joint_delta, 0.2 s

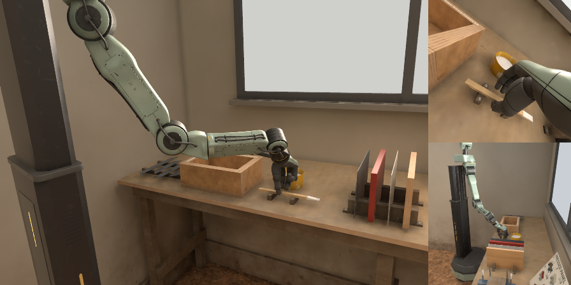R joints 36 23 67 32 -67 -55, 628 -255 49, 1 5 -100, 97 22 2, 31, tips 20 31 148, 30 81 149, 8 81 150, -14 48 79. Torso joints 784. Base. Camera -381 -963 580, 66 70 -27, 72 -69 -6

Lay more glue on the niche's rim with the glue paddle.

R500502476506521486498t500502500i500497500m500496500r500500501
